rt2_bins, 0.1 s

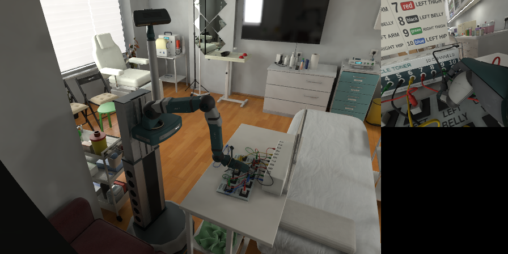R 636 237 911, 42 70 -58, 89 -43 12, 1, tips 18 36 106, 18 58 108, 7 45 63. Base. Camera 1026 -962 1915, -51 71 -49, 82 57 -3

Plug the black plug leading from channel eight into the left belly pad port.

0 128 128 128 128 128 128 255 128 128 128 128 128 128 128 128 128 128 128 128
